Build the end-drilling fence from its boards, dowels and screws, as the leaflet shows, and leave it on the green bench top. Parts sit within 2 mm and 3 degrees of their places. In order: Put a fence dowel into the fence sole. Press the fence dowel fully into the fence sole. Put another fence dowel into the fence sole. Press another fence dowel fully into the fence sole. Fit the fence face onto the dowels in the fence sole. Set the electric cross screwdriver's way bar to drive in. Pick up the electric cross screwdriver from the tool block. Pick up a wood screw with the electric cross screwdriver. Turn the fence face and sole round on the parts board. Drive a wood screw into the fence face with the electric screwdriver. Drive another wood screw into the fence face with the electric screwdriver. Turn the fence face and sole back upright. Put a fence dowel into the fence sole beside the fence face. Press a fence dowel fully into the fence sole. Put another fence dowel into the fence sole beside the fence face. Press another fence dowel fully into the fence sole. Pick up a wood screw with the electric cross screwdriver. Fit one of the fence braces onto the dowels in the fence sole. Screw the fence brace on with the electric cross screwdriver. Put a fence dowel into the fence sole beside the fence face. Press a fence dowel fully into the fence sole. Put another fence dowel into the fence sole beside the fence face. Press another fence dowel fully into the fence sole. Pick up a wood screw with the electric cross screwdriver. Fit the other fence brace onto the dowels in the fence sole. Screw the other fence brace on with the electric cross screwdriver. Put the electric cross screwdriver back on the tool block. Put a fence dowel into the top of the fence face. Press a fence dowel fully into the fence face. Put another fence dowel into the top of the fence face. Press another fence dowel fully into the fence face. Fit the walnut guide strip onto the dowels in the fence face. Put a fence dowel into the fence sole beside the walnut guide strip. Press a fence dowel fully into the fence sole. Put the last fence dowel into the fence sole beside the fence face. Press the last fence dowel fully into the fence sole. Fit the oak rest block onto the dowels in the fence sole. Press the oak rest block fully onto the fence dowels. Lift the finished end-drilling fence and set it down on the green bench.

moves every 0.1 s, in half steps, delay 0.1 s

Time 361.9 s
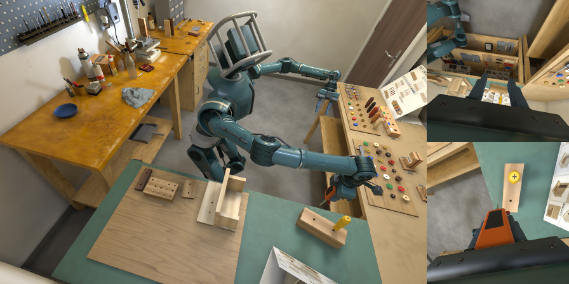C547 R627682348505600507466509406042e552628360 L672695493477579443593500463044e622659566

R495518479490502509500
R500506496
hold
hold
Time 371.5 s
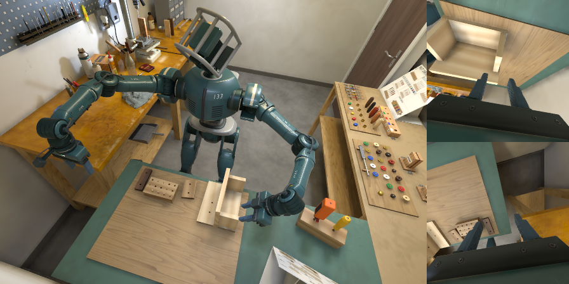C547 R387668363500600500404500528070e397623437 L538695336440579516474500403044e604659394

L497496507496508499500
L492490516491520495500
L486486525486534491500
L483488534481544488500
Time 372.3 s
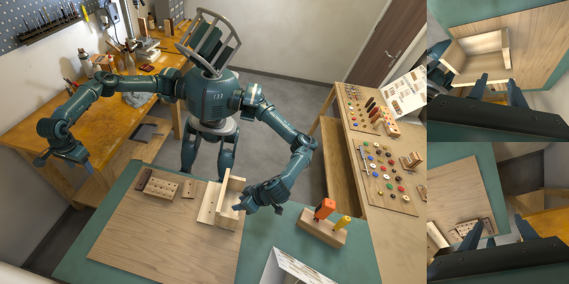C547 R387668363500600500404500528070e397623437 L533692345457588523437489423044e602657391

L480500535477552487500
L481500533479550488500
L481502533480550486500
L481504533480552486500
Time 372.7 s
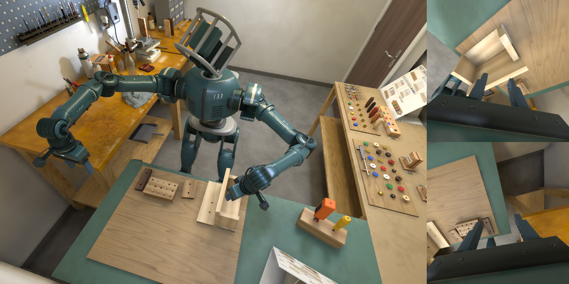C547 R387668363500600500404500528070e397623437 L529692353475595520412486455044e599655390

L481506533479552488500
L481506533479550488500
L482508532479550488500
L480512529481546488500
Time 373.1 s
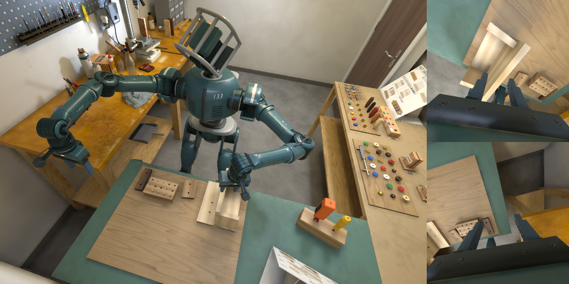C547 R387668363500600500404500528070e397623437 L525693360491599511401492494044e596654388

L484514524485538490500
L489512517489526494500
L495506509495512496500
hold
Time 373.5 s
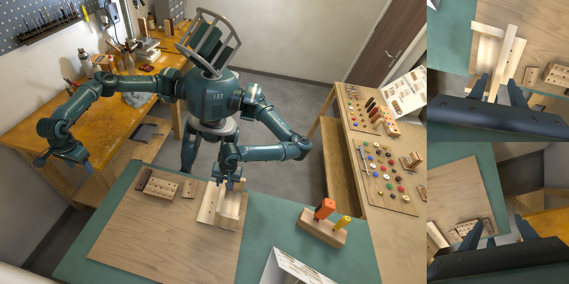C547 R387668363500600500404500528070e397623437 L522695366500600500403500523044e593653387

L500500500500500500500
hold
hold
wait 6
L502510501
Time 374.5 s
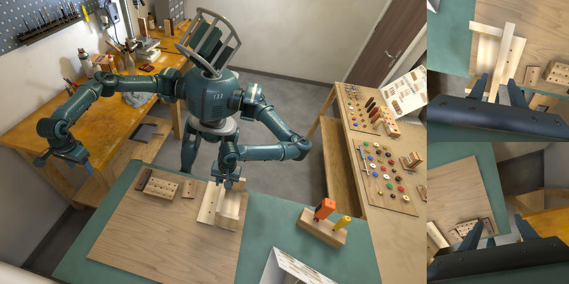C547 R387668363500600500404500528070e397623437 L522696366500600499403500524044e593653386

L503524503
L502542505
L500554504499498502500e507518505
L501556503e509516505
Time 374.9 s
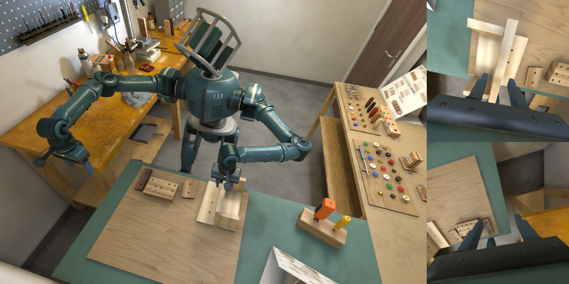C547 R387668363500600500404500528070e397623437 L522701367500600499403500524044e594656387

L502552501
L500538500
L498522499
L498510499
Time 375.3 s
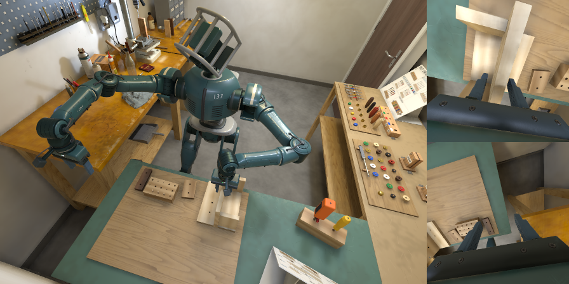C547 R387669363500600500404500528070e397623437 L522711367500600499403500523044e595659388

hold
hold
hold
L500498500500500500460
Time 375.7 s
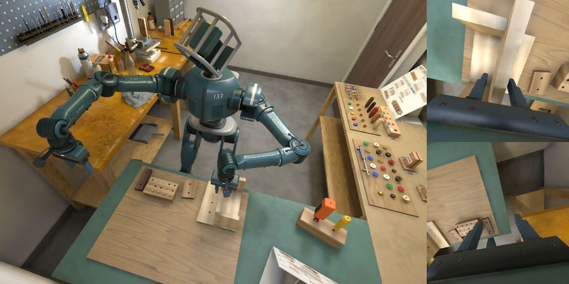C547 R387668363500600500404500528070e397623437 L522713367499600499403500523044e595660388

L500498500500500500460
L500500500500500500462
hold
hold
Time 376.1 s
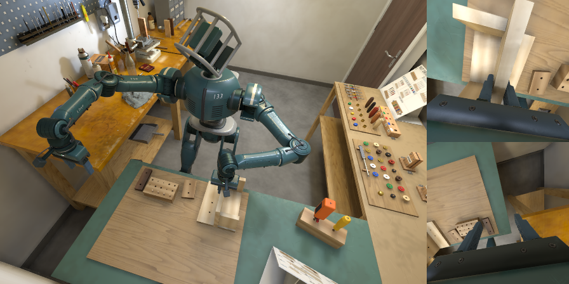C547 R387668363500600500404500528070e397623437 L522712367499600499403500523018e595660388

hold
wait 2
R518508503500492500460 L500504500
R539518504500484500460 L500508500
R564532507500474500460
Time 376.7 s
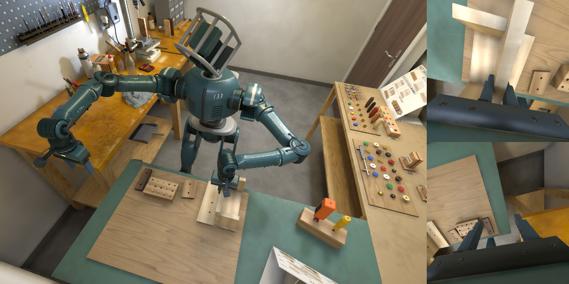C547 R388669363500600500403500526068e396623437 L522712367499600499403499524018e595660388

R582544510501466498461
R592552511501462498500
R594554512501460498500
R596556511501460498500
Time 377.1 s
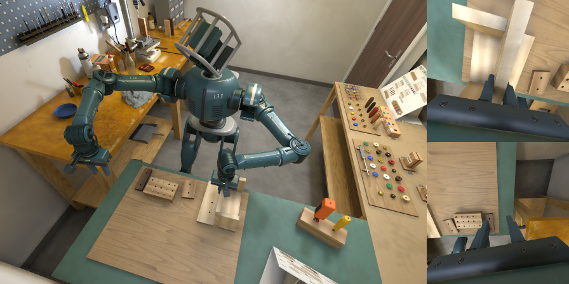C547 R404678365500600500400500503032e394624439 L522712367499600499403499524018e595660388

R595558510499462497500
R590562511498464499500e513508482
R588564512500464500500
R586566511501464498500
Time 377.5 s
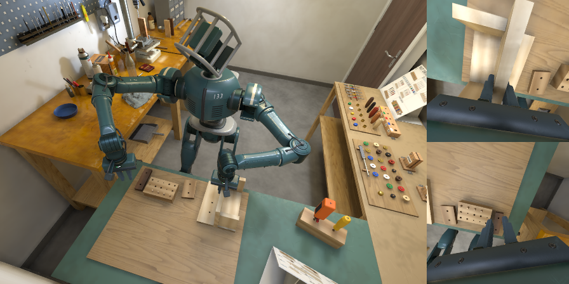C547 R424690368500600499403500474020e396626436 L522712367499600499403499524018e595660388

R584568510501464498500
R582570510501466498500
R584572510500466500500
R579572511500468500500
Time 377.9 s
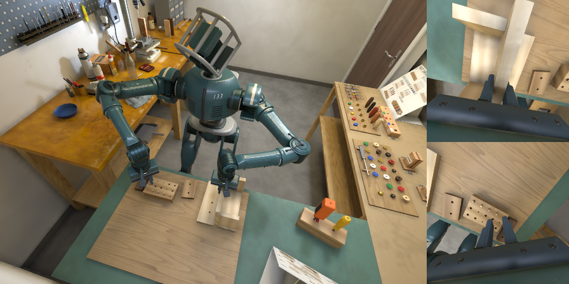C547 R442705370500600500414500450020e401631429 L522712367499600499403499524018e595660388

R575568511501468498500
R557554507501476498500
R539536504498484499500e527514480
R518518503e514502490
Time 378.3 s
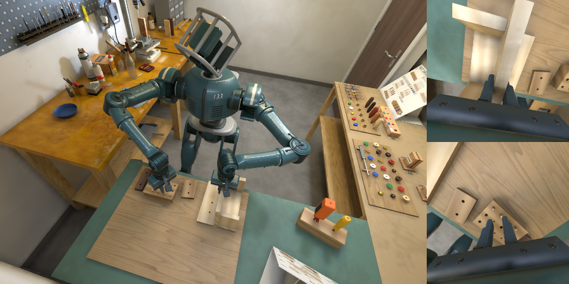C547 R458719372500600500427500432020e409638421 L522712367499600499403499524018e595660388

R504506500
hold
hold
R500500500
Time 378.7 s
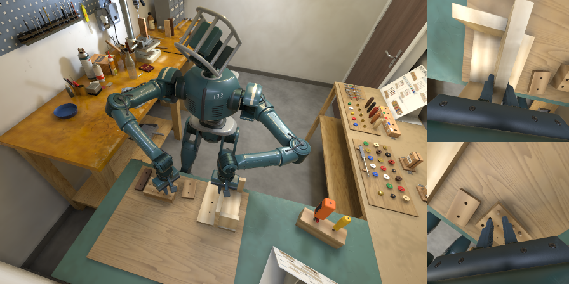C547 R460722372500600500429500430020e410638420 L522712367499600499403499524018e595660388

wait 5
R501500498
hold
R501500498
hold
hold
R501508496500498500500
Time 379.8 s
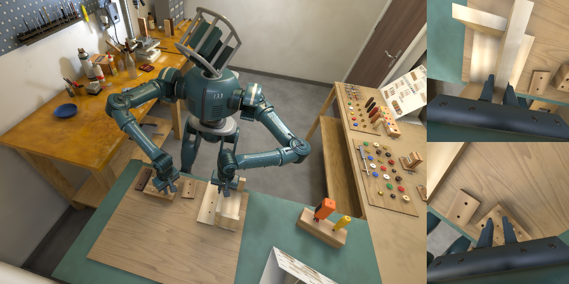C547 R460721372500600500429500430020e410638420 L522713367499600499403499524018e595660388

R500516494
R501524492501498498500
R503528493
R502528494
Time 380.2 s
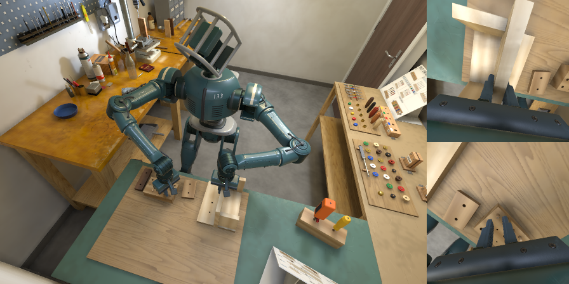C547 R461725371501600500430500429020e411640419 L522713367499600499403499524018e595660388

R501526498
R501518498
R501512498
hold
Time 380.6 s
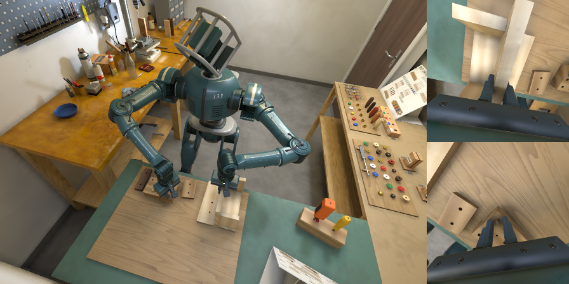C547 R461730370501600500430500429020e412643418 L522713367499600499403499524018e595660388

hold
hold
R500500500500500500480
hold
hold
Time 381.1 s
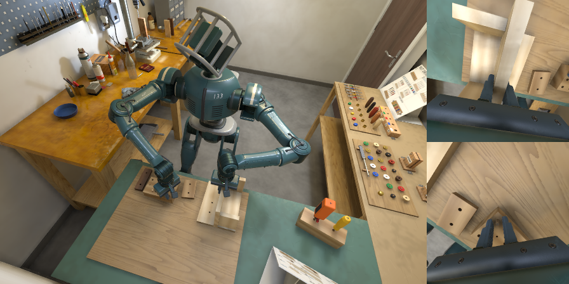C547 R461730370501600500430500429017e412644418 L522713367499600499403499524018e595660388

hold
hold
hold
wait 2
R500490500
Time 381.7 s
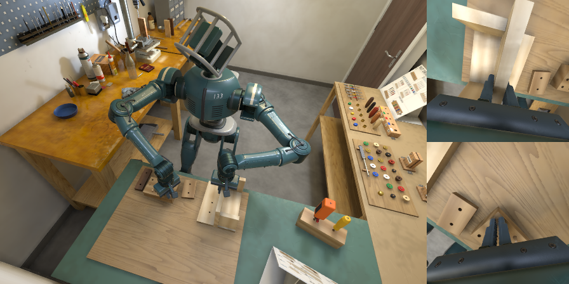C547 R461730370501600500430500429006e412644418 L522713367499600499403499524018e595660388

R503478499500498500500
R512464502500492494500
R527458508503484486500
R548466514505472476500
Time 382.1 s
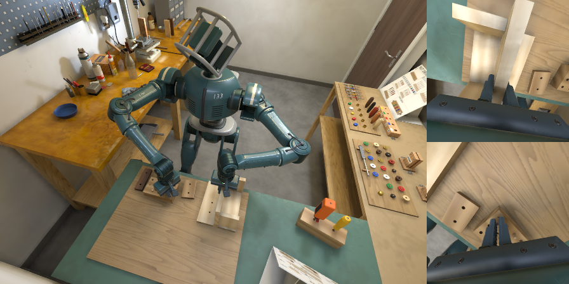C547 R462726371503600500432502427006e411642419 L522713367499600499403499524018e595660388

R566478519505462465500
R573488521503458458500
R575490522499458457500
R576490520496460454500
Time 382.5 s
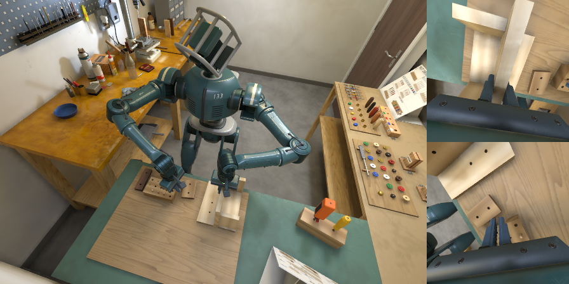C547 R475720374525597506455517412006e408646420 L522713367499600499403499524018e595660388

R574488519494462453500
R570486518491464452500
R566482517487468450500
R563480513483474449500
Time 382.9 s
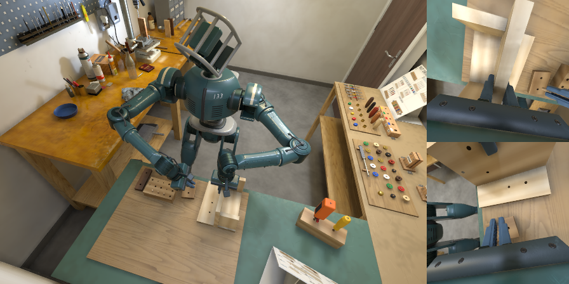C547 R492717379557581513493521402006e406661422 L522713367499600499403499524018e595660388

R562476511479478447500
R555476508475482448500e495566519
R550476504472488449500
R544476497470494450500
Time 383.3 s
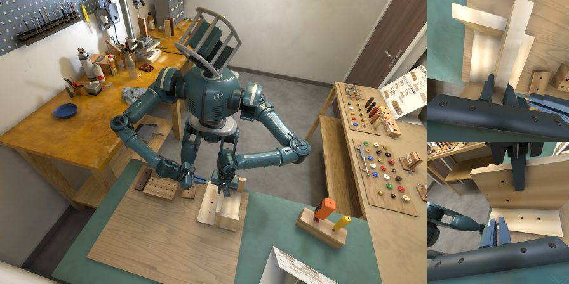C547 R503712381579560513512506401006e405672425 L522713367499600499403499524018e595660388

R539476493467500451500
R530480490465508452500
R523484485461516455500
R513494482461522462500
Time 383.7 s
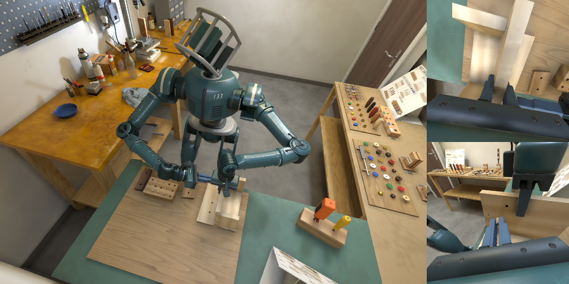C547 R512707380595530502509477403006e406689432 L522713367499600499403499524018e595660388

R505502481463526469500
R501508485471524476500
R500510489480518486500
R498508493489510494500
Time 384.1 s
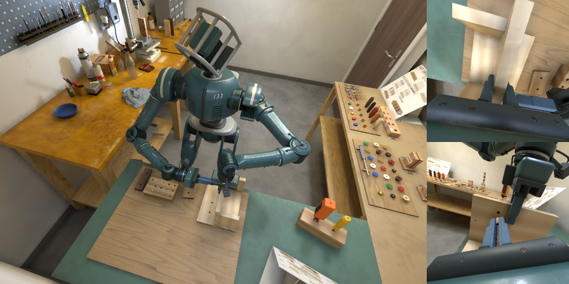C547 R513707376598504481485453413006e410706444 L522713367499600499403499524018e595660388

hold
hold
hold
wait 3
R504496500
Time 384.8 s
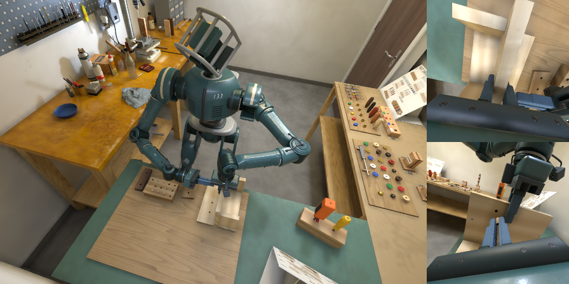C547 R513708375597500476480449416006e411709446 L522713367499600499403499524018e595660388

R510494502501500498500
R513492505
R515492506499500497500
R515494501
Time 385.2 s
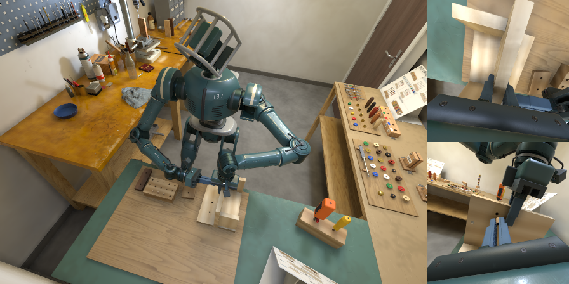C547 R515706376597500476479450416006e412709446 L522713367499600499403499524018e595660388

R516498497
R515500495
R515500495
R514500497
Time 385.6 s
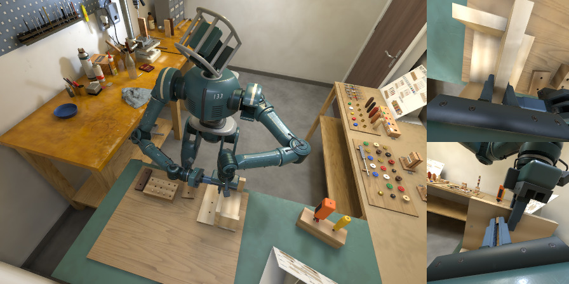C547 R519706376597499476479449416006e414709444 L522713367499600499403499524018e595660388

R514500497
R510500495
R510500497
hold
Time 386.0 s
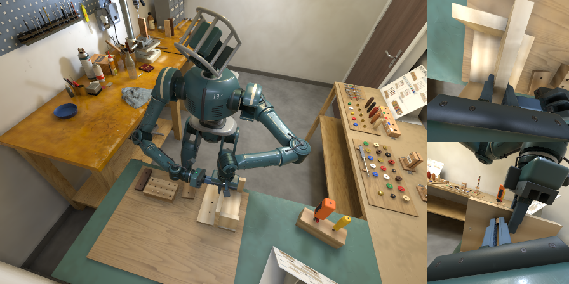C547 R520706375597499477479449416006e415709443 L522713367499600499403499524018e595660388

hold
R503500499500500500514
R499500497
R494500500
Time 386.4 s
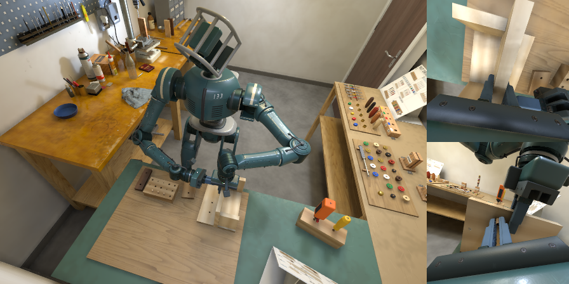C547 R521706375597499476479449416012e416709443 L522713367499600499403499524018e595660388

R486500503
R480502507
R477504510
R484506513
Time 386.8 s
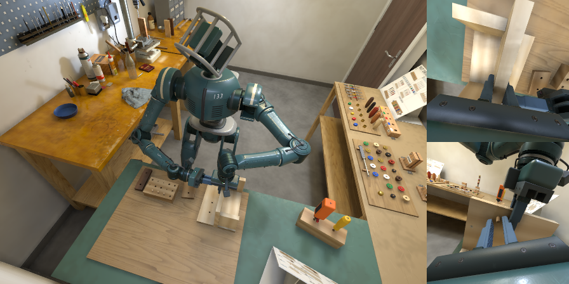C547 R517706376597499476479449417020e414709445 L522713367499600499403499524018e595660388

R496508516
R511508511
R520506503
R527502497
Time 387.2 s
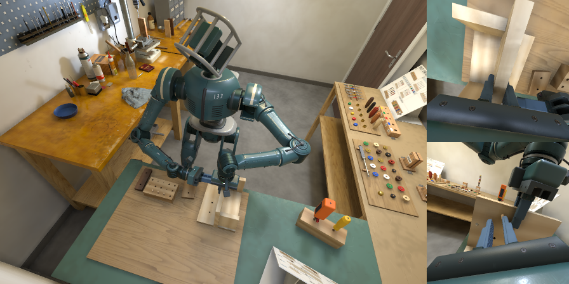C547 R517708379597499476479449417020e412710447 L522713367499600499403499524018e595660388

R528500494
R533500493
R535500492e519496479
R530500494
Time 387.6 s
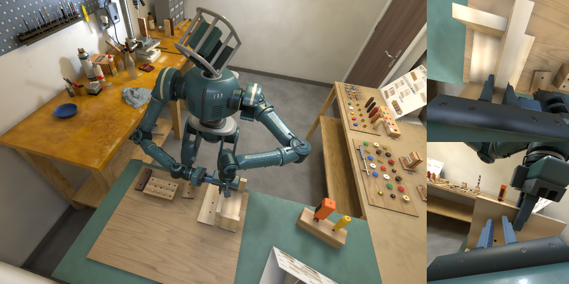C547 R521708378597499476478449417020e415711446 L523713366499600499403499525018e596660388

hold
R523500496
hold
hold
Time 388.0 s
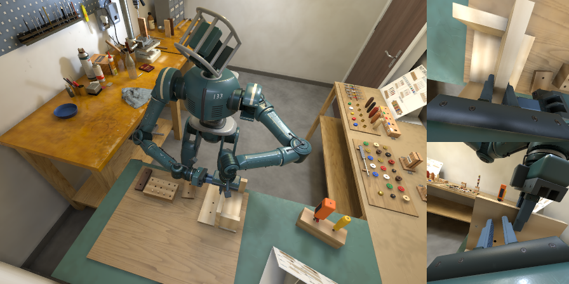C547 R522708378597499475478449417020e415710445 L524713366499600499403499525018e596660388

hold
R510498502
R496496505502496501500
R474496512502494501500
R455494517500492504500
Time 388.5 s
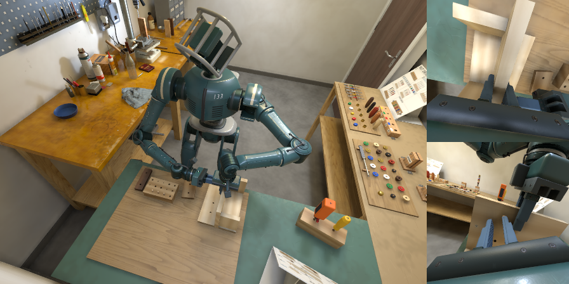C547 R521708378597499476479450416020e415710445 L523713366499600499403499525018e596660388

R455496522501482513500
R469494525504470523500
R479502526506464534500
R479512526507462543500
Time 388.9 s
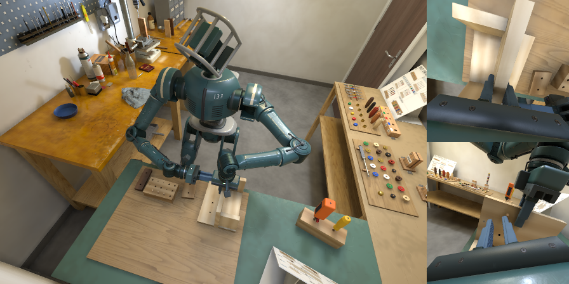C547 R513707383599508489494450414020e407703444 L523713367499600499403499523018e595660388

R474520522508464548500
R468526518508470552500
R459530512505476555500
R451530505503482559500
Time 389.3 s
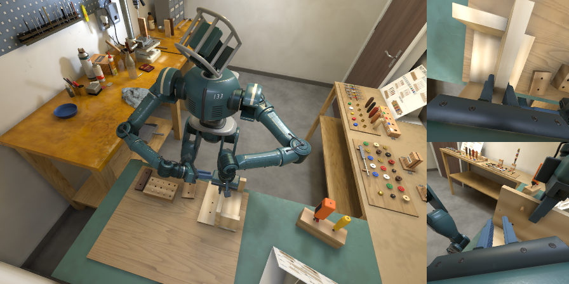C547 R508710388590542515533460415020e404687432 L523713367499600499403499523018e595660388

R445530498501488560500e505418464
R440528494499494559500e511418466
R436526489497498559500e513426473
R432522483494502560500e517436477
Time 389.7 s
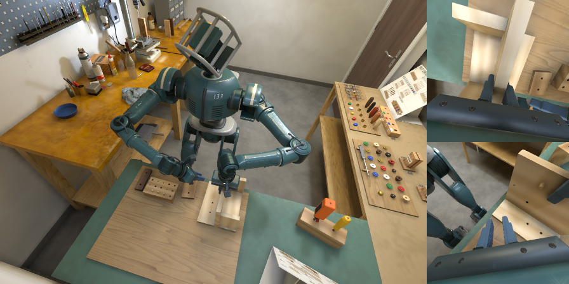C547 R497717388562575523554481418020e405670424 L523713367499600499403499523018e595660388

R429518479492506561500e518436481
R426514476488510560500
R427510472485514556500
R426504470481516555500
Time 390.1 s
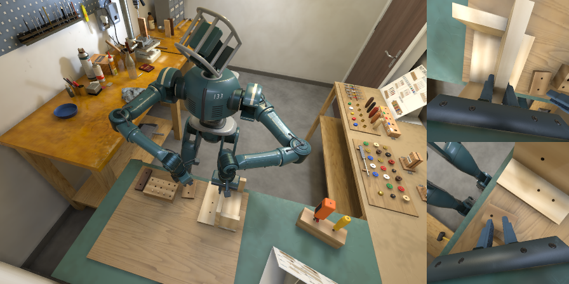C547 R482721384523596516554501416020e409656419 L523713367499600499403499523018e595660388

R426500470479518554500
R427498468478518554500
R428496469475520550500
R432496470472520545500
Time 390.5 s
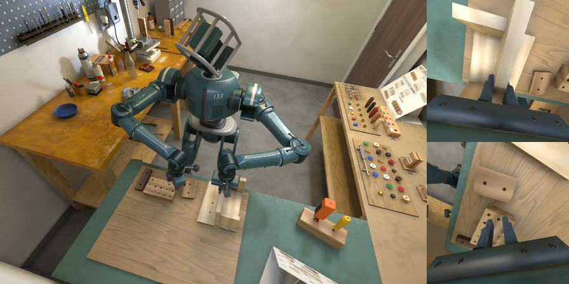C547 R466721378484599501540507409020e414646417 L523713367499600499403499523018e595660388

R447500476478516535500
R466504483484510524500
R482504491491506514500
R494502498
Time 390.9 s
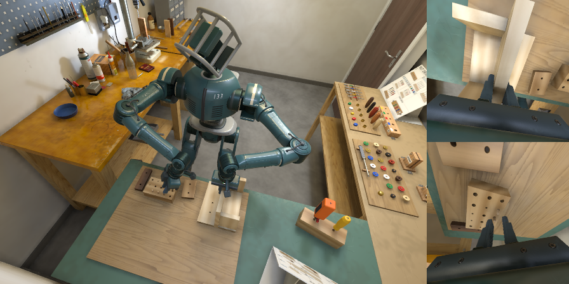C547 R454721373458590489527501404020e419642415 L523713367499600499403499523018e595660388

hold
hold
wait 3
R498508499501500498500
R498516499
